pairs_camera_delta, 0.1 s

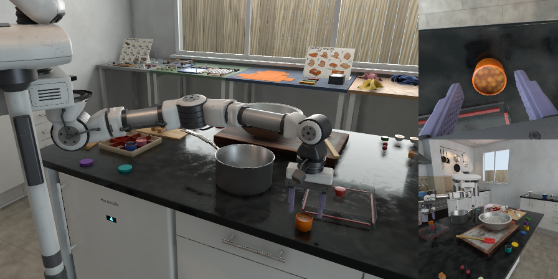R 253 185 916, 0 94 35, -94 -13 33, 62. Base. Camera 557, 0 -93 -36

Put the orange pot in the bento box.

position x=+1 y=+17 z=+9 rotation rx=+0.1 ry=-0.1 rz=-0.1 | base forward=+0 left=+0 turn_left=+0.0
